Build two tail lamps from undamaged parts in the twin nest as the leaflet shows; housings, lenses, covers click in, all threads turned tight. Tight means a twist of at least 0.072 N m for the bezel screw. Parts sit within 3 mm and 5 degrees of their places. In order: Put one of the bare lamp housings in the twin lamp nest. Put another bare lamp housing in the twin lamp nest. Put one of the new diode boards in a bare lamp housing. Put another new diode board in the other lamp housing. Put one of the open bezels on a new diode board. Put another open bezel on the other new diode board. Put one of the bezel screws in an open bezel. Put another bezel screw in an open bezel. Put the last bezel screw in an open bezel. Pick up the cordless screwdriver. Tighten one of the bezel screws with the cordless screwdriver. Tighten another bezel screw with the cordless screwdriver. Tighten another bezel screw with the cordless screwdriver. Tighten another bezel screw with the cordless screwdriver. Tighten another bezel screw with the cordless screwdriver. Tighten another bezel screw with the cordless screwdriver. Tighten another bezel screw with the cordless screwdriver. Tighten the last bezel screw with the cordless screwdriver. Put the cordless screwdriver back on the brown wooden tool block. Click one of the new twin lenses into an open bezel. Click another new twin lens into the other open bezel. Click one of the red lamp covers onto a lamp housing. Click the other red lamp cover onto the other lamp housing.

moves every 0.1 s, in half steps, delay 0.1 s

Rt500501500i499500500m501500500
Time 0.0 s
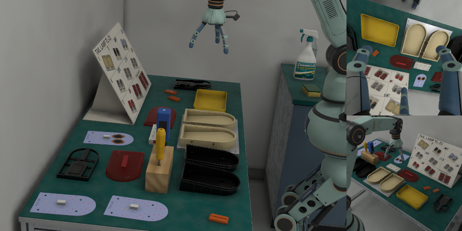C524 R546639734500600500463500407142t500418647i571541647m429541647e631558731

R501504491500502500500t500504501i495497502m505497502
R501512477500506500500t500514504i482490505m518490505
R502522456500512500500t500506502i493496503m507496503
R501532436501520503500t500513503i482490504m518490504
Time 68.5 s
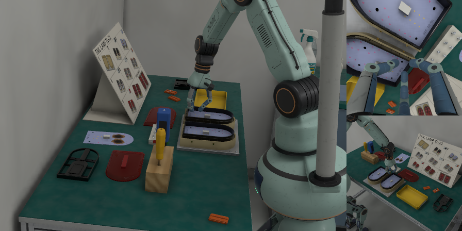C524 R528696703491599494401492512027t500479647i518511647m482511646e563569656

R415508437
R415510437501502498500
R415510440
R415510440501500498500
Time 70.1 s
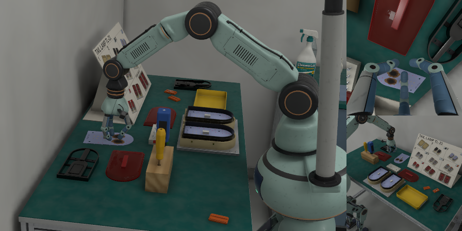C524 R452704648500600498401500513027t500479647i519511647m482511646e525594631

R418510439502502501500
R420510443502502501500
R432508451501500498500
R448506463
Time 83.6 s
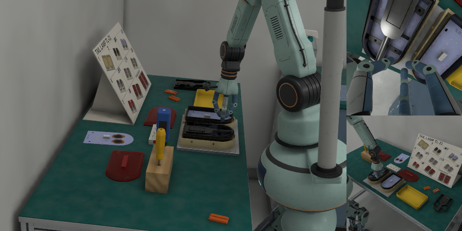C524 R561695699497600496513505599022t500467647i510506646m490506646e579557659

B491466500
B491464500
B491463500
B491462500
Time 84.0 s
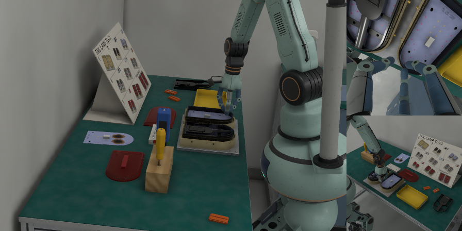C524 R566695712497600496513505599022t500467647i510506646m490506646e585557674

B490462500
B490462500
B491463500
B491464500
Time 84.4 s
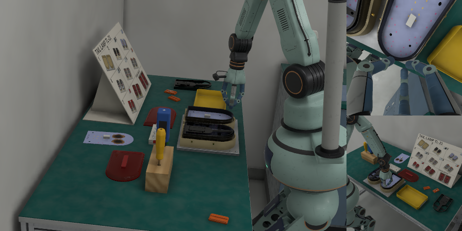C524 R572695728497600496513505599022t500467647i510506646m490506646e591557690

B491465500
B492467500
B492469500
B493472500
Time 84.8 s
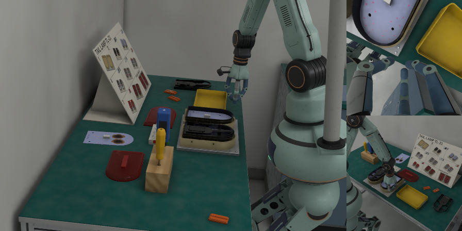C524 R577695742497600495513505599022t500467647i510506646m490506646e596557704

B494475500
B495478500
B495482499
B496486499
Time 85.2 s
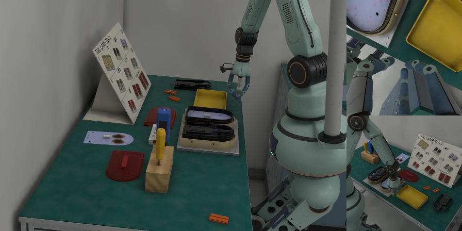C524 R581695752497600495513505599022t500467647i510506646m490506646e599557714

B497490500
B499493501
hold
hold
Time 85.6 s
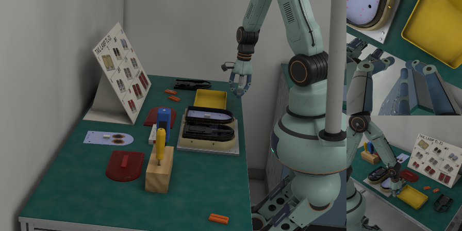C524 R582695755497600495513505599022t500467647i510506646m490506646e600557717

hold
hold
hold
hold
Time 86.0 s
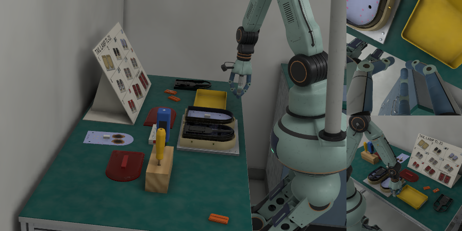C524 R582695754497600496513505599022t500467647i510506646m490506646e600557716

hold
R499500502
R495502511
R489504524
R480506545
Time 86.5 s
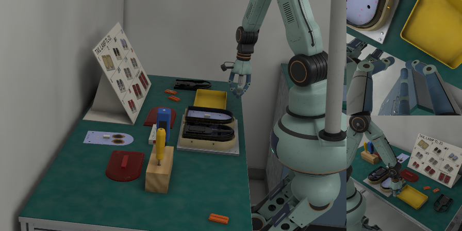C524 R581695756497600496513505599022t500467647i510506646m490506646e600558718

R472508565501498498500
R465512582
R461512589503498499500
R459514595
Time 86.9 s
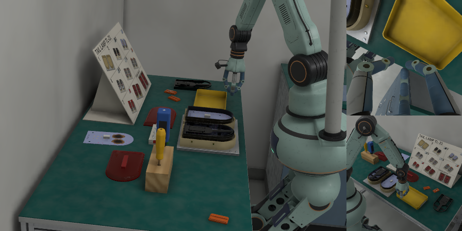C524 R574698771498600496512505599022t500467647i510506646m490506646e595565728

R458514594
R459512592503498499500
R459512592
R459514595503498499500
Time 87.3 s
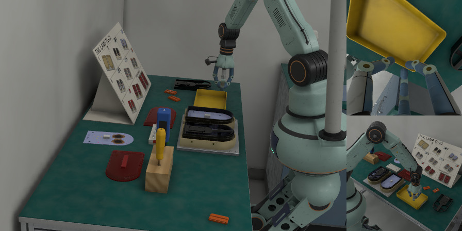C524 R565700792499600497511503599022t500467647i510506646m490506646e590576740

R460514594
R459514595504498501500
R458512594
R460512591503500499500
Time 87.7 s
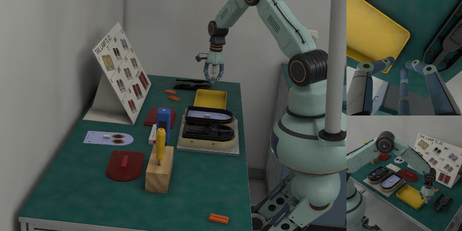C524 R556703812499600498509502600022t500467647i510506646m490506646e587592752

R462512587503498499500
R468512575
R473510559
R481506540504500501500
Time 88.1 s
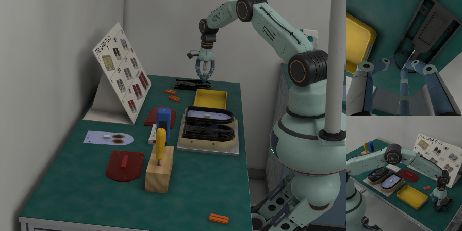C524 R549706830500600498509502600022t500467647i510506646m490506646e584610760

R488504526
R494502513
R497500505
hold
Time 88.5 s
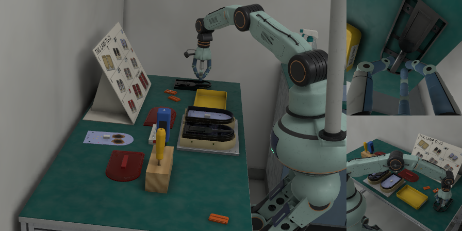C524 R547707835500600500509500600022t500467647i510506646m490506646e584615762

hold
R500500500
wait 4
R501502498498500499500
hold
hold
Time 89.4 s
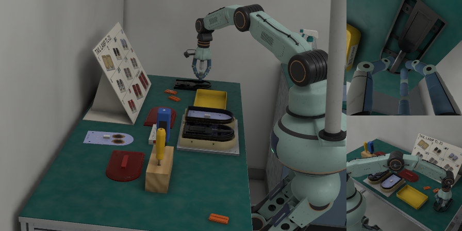C524 R547707835500600499509501600022t500467647i510506646m490506646e584615762

hold
hold
R497508501
R497518501
R500530500
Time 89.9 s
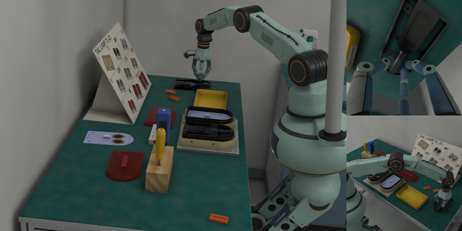C524 R546709835500600499509501600022t500467647i510506646m490506646e584617762

R500536500
R500532500
R500520500
R500510500
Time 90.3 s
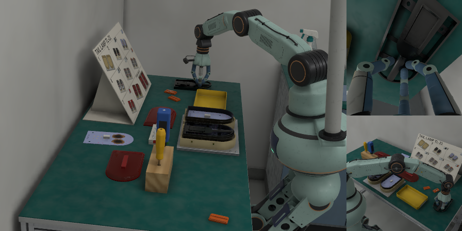C524 R546715835501600499509501600022t500467647i510506646m490506646e583621763

hold
hold
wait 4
Rt500506502i495497499m505497499
hold
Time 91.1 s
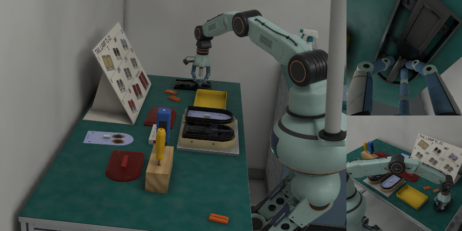C524 R546716835500600499509501600020t500468647i510506646m491506646e583621763

Rt500507501
Rt500510499
Rt500511498
Rt500512498i497498499
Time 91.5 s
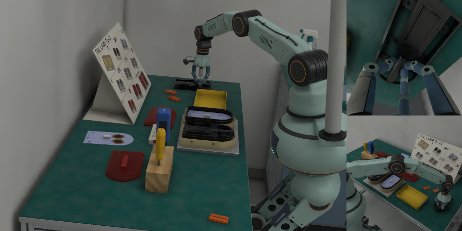C524 R546715835500600499509501600012t500475649i507505646m493505647e583621763

Rt500514496i496496497m504496497
Rt500515494i495494496m505493496
Rt500518492i493491495m506491495
Rt500518492i494489494m506488494
Ri495488494
hold
R500498500
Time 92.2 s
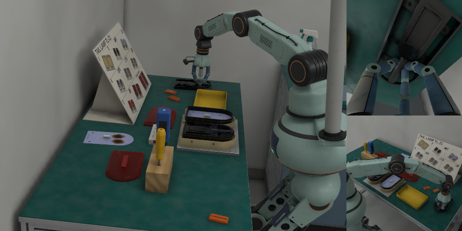C524 R546716835500600499509501600011t500478649i507506646m494506646e583621763

R500488500
R501472496
R503452481
R503438459
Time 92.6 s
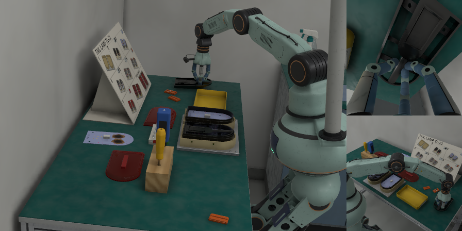C524 R547710833500600499509500600011t500477649i507506646m494506646e584615762

R505440429
R510452408500500500500
R512466398
R511474395499502502500
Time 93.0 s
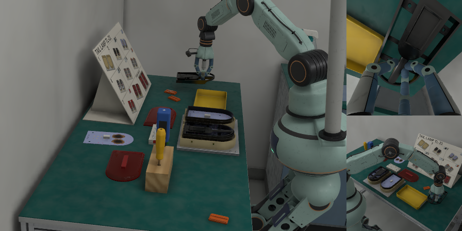C524 R548699815500600500509500600011t500477649i507506646m494506646e584591749

R511482395
R511486392
R511488392
R511488392
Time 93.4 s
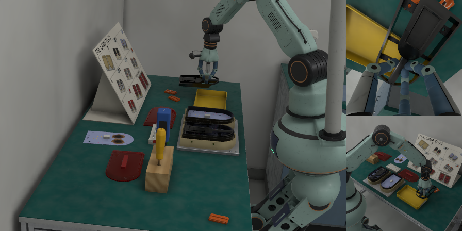C524 R551696792499600501509499600011t500477649i507505646m494506646e586575735

R510488394
R510488394497502501500
R510488394
R510488394
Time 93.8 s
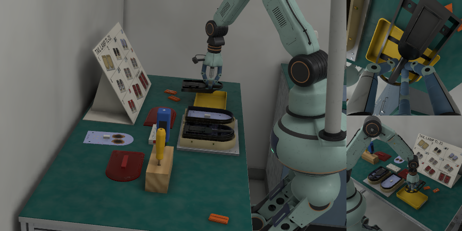C524 R553693768499600500510500599011t500477649i507505646m494506646e588565722

R511488395500500500500
R511488392
R511490392
R510492394497502501500
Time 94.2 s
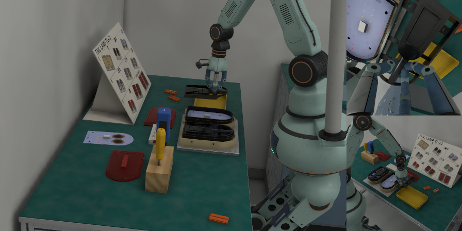C524 R556691745499600501510499599011t500477649i507505646m494506646e593558708

R510498394
R511504399
R509516417
R506528439
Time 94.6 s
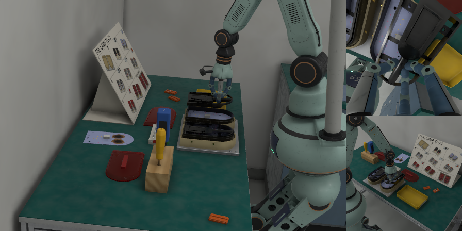C524 R558692724498600501511499599011t500477649i507505646m494506646e596554699

R503530466
R499522490
R498512499
R500504500499502502500
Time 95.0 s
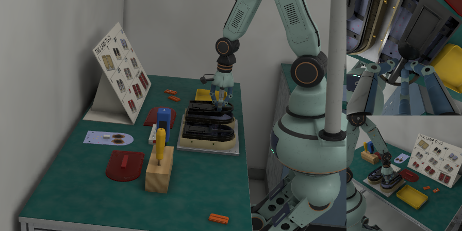C524 R558697719498600500511500599011t500477649i507505646m494506646e592556699

hold
hold
hold
R499506502497500501500
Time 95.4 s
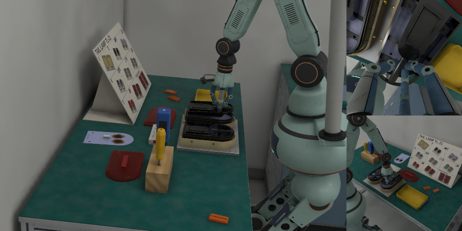C524 R559697719498600500512500599011t500477649i507505646m494506646e592556699

R497514501492502502500
R497524501
R499532502497502501500
R502528501
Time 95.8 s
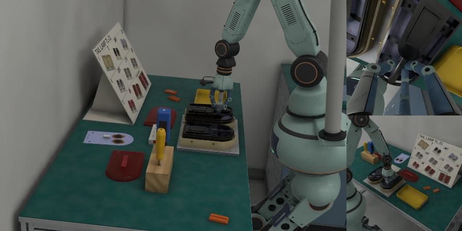C524 R558702719497600496513504599011t500477649i507505646m494506646e588559703

R500516500
R500508500
hold
hold
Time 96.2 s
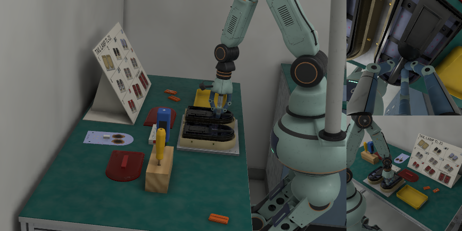C524 R558704719497600496514504599011t500477649i507505646m494506646e586560704

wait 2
Rt500494498i504503500m496503500
Rt500495498
Rt500495498i504503500
Rt500493498i504502500m496502500
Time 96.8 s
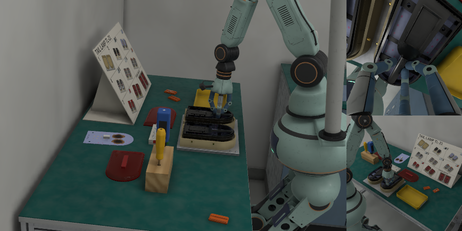C524 R558704719497600496514504599019t500472647i510507646m491508646e586560704

Rt500492500i501500500m499500500
Rt500495501i500499501m500498501
Rt500499501i499498501
Rt500502500
hold
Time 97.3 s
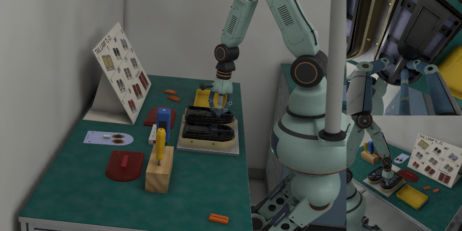C524 R558704719497600496514504599023t500467647i511506647m490507647e586560704

Ri499499500
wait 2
R501498503
R502492504
R501484503
R500480500
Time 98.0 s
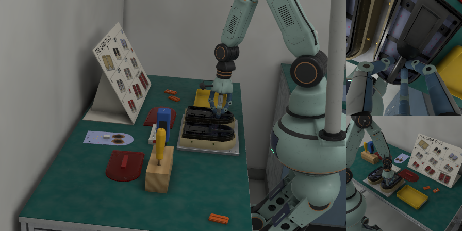C524 R558703720497600496514504599022t500467647i510506647m490506647e587559703

R500480500
R500484500
R500490500
hold
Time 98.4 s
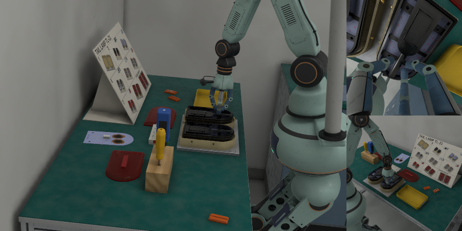C524 R558699720497600496514504599022t500467647i510506647m490506647e590557702

hold
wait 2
R497492498500494500500
R490486493500484500500
R481486485503470499500
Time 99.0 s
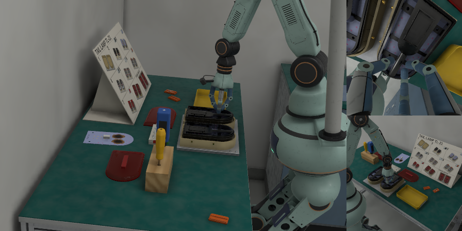C524 R558698720497600496510504599022t500467647i510506647m490506647e591557701

R473488480503456499500
R466492475500444500500
R464494474498438499500
R463498473500438500500
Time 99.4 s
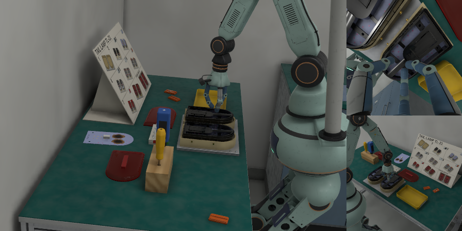C524 R552696715499600496475503597022t500467647i510506647m490506647e590557698

R464500471500438500500
R464500471498438499500
R463500473497438501500
R463500473497438501500
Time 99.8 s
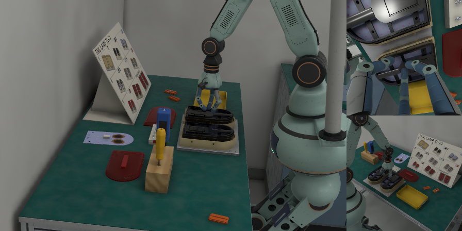C524 R544696709502600496434504575021t500467647i510506647m490506647e585559696

R463500473497438501500
R464502471497438501500
R461502472499438502500
R461500472497436501500
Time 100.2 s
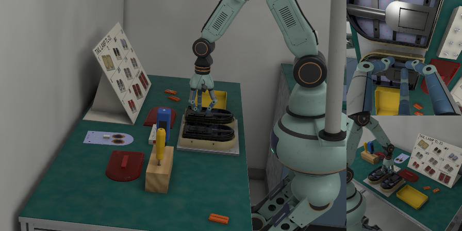C524 R536696703503600495407505535021t500467647i510506647m490506647e581562694

R464500471497438501500
R465502473497440501500
R463502473496438499500
R463500473496438499500
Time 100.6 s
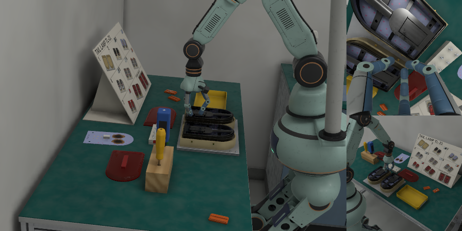C524 R528696697506600496401505489021t500467647i510506647m490506647e576565692

R463500473494438501500
R464500471494438501500
R464502471494436501500
R463502473494438501500
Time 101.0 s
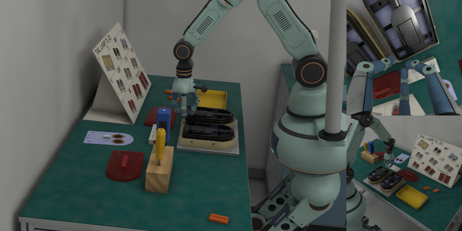C524 R519696691508600495417504444021t500467647i510506647m490506647e571568689

R463502473494440501500
R464504471494438501500
R464506471494438501500
R463506473492438502500
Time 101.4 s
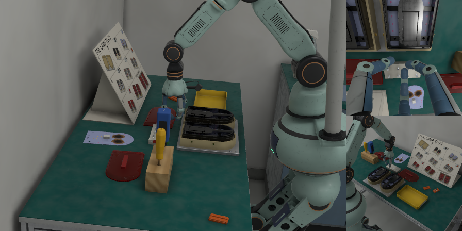C524 R512697685510599495452500413021t500467647i510506647m490506647e566573687

R463508473492436502500
R463512473492438502500
R465514473493440500500
R470518476494450501500
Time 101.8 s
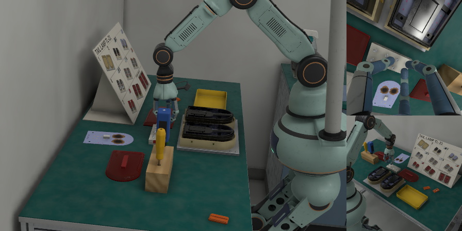C524 R503699679512599494497494400021t500467647i510506647m490506647e560579684

R476524482494460501500
R485524490496474502500
R493520496499488502500
R498512499
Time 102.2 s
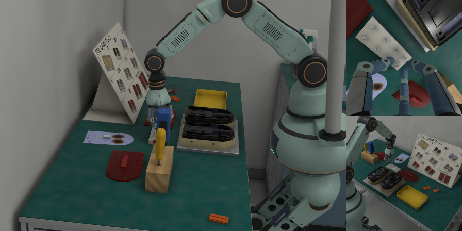C524 R499704675513599494523491403021t500467647i510506647m490506647e556584683

hold
R500502500
hold
hold
hold
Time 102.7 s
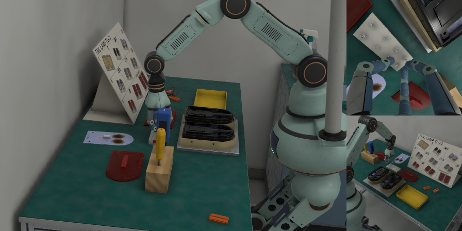C524 R499705675513599494523491403021t500467647i510506647m490506647e556585683

Rt500519501i511507500m489506499
Rm485508502
Rt500521499i510506500m475514506
Rt500515496m475514505
Rt500510497m474515502
